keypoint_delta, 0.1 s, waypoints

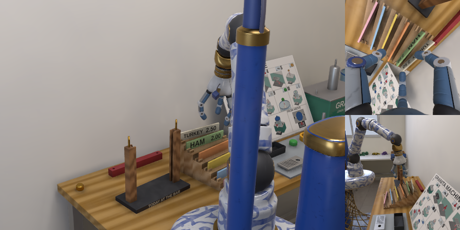R 152 655 1585, -11 99 10, -69 -15 71, 68, tips 0 -49 147, 34 19 147, -34 19 147. Base. Camera 865, 0 38 92, 100 -1 0

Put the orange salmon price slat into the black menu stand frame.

R500516499484498518515503486t500512499i489493499m511493499 B500500500
